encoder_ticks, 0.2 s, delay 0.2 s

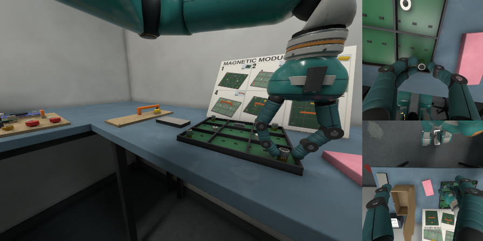R joints 144 77 -63 129 137 -101 2, 290 -150 1085, 0 0 -100, 0 100 0, 126, tips 0 -75 146, 12 74 147, -12 74 147. L joints 118 41 -81 105 -86 83 4, 443 -4 833, 0 0 -100, 9 -100 0, 19, tips 0 19 146, 12 -18 147, -12 -18 146. Torso joints 371. Base. Head 33 16. Camera 172 50 941, 81 52 -27, 54 -84 0
3689,2921,1336,3513,3604,895,2075,126,0,-75,146,12,74,147,-12,74,147,3388,2519,1125,3242,1064,2998,2095,19,0,19,146,12,-18,147,-12,-18,146,371,0,0,2048,2419,2226

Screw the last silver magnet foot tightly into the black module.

3690,2921,1336,3512,3605,894,2075,126,0,-75,146,12,74,147,-12,74,147,3404,2522,1106,3241,1075,2983,2691,20,0,18,146,12,-18,147,-12,-18,146,370,0,0,2048,2417,2226
